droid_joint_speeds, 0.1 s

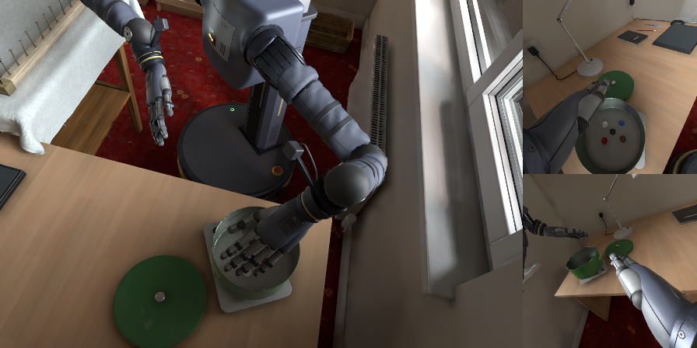R joints 92 16 -87 117 -110 34 -81, 323 209 165, -55 64 -54, 79 61 -8, 29, tips 55 104 75, 27 143 97, 4 153 102, -18 145 97, -40 121 87. L joints -41 69 82 99 97 -98 19, 337 552 180, -1 -44 -90, -95 -27 14, 30, tips 55 -104 74, 27 -143 97, 4 -153 103, -17 -144 98, -40 -123 85. Torso joints 421. Camera 569 758 842, -38 -39 -84, -83 53 14

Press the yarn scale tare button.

[0.00, 0.00, 0.00, 0.00, 0.00, 0.00, 0.00, 0.70, 0.000, 0.000, 0.000, 0.000, 0.000, 0.000, 0.000, 0.000, 0.000, 0.000, 0.000, 0.000, 0.000, 0.000, 0.000, -0.03, 0.08, -0.12, 0.42, -0.19, 0.12, -0.18, 0.69, 0.000, 0.000, 0.000, 0.000, 0.000, 0.000, 0.000, 0.000, 0.000, 0.000, 0.000, 0.000, 0.000, 0.000, 0.000, 0.000]
